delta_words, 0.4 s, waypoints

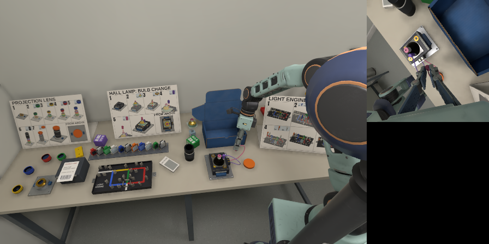R 230 777 649, -17 96 -23, 29 27 92, 11. Base. Camera 896, -4 68 73, 100 5 0

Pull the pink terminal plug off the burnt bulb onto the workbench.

R right 20 down 37 away 9 tipnear 4 cw 10 tipright 22 close 11
